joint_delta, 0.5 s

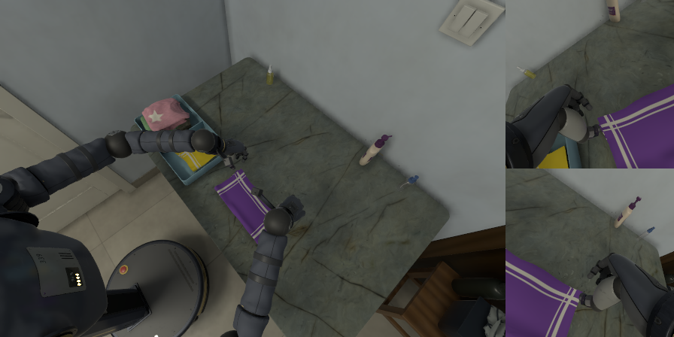R joints 65 33 -59 75 54 -69 36, 682 -185 85, -10 14 -99, 99 5 -9, 20, tips 15 23 124, 15 71 125, 6 43 75, -10 41 66, -21 39 59. L joints 64 19 -59 76 41 -77 52, 670 65 85, -8 -14 -99, -100 -4 9, 19, tips 15 -23 125, 15 -71 125, 7 -43 74, -10 -41 66, -22 -39 59. Torso joints 602. Base. Camera 473 -303 876, 26 36 -90, 79 -62 -2

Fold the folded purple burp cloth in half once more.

R490511502533486497532493t500505500i500496500m500500500r500500500l501500500 L499501501504513508474492t500494500i500504500m500500500r500500500l500500500
